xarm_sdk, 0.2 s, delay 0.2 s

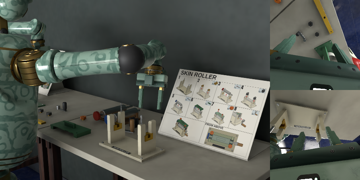R 469 -389 170, -25 -11 -96, 43 -90 0, 62. L 400 298 233, 0 -1 -100, -71 70 -1, 110. Base. Camera -495 -1299 547, 68 70 -23, 71 -70 -1
right.set_servo_cartesian([469.4, -389.3, 170.5, -179.8, 15.9, 25.3])
right.set_gripper_position(482)
left.set_servo_cartesian([400.4, 297.8, 233.0, -179.5, -0.4, -134.8])
left.set_gripper_position(850)
base.move(0.0, 0.0, 0.0)

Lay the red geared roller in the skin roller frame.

right.set_servo_cartesian([538.4, -315.4, 171.2, -179.9, 15.3, 59.9])
left.set_servo_cartesian([400.2, 297.9, 233.1, -179.5, -0.5, -134.8])
base.move(-0.1, -0.1, 0.0)
